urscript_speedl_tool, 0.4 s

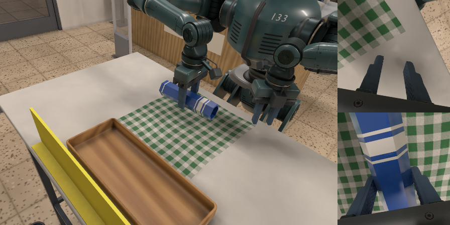R 87 429 601, -1 100 -1, -62 -1 -78, 52. L 304 436 534, 0 100 0, 100 0 -2, 33. Base. Camera 498, 4 62 78, 100 -7 0

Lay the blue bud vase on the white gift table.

speedl(in_tool([0.055, -0.001, 0.087, 0.01, 0.00, 0.27]), a=5) # right
rq_move(156) # right
speedl(in_tool([0.000, 0.000, 0.000, 0.00, 0.00, 0.00]), a=5) # left
rq_move(179) # left
set_base([0.000, 0.000, 0.000])
